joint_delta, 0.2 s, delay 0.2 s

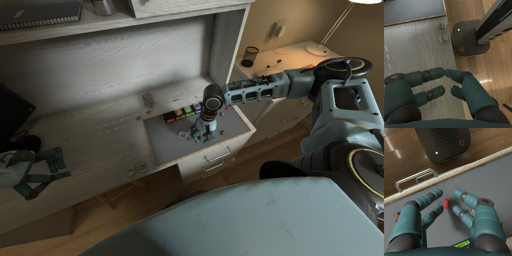R joints 91 59 -111 123 89 -67 -8, 362 -171 45, -9 16 -98, 35 93 12, 18, tips 19 -17 131, 19 17 131, -19 17 131, -19 -17 131. L joints 51 94 -52 123 -65 80 -163, 347 295 163, -7 -41 -91, -98 18 0, 0, tips 1 0 132, 19 -13 105, -19 -13 106, -19 12 105. Torso joints 626. Base. Head -22 57. Camera 117 -25 562, 50 -20 -84, -37 -93 0

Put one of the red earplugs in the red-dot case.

R475491490487475523512492t500504500i500496500m500496500r500505500 L500501500501500500501500t500500500i500500500m500500500r500500501 B500500500
